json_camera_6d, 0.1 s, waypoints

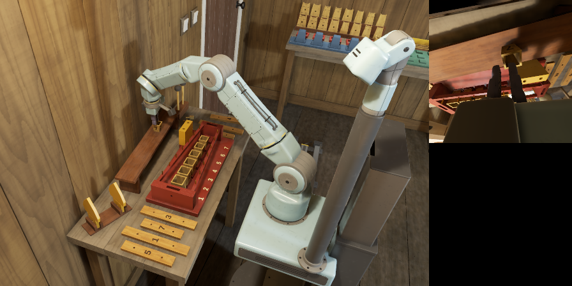R -251 -92 1426, -3 72 69, 26 -67 70, 13. Base. Camera 979, 5 -78 -62
{"arm": {"position": [-0.251, -0.092, 1.426], "rotation": [-0.966, -0.198, 0.164, 0.256, -0.665, 0.702], "gripper": 0.013}, "base": [0.000, 0.000, 0.000]}

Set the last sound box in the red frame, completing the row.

{"arm": {"position": [-0.251, -0.077, 1.443], "rotation": [-0.966, -0.197, 0.165, 0.255, -0.665, 0.702], "gripper": 0.013}, "base": [0.000, 0.000, 0.000]}
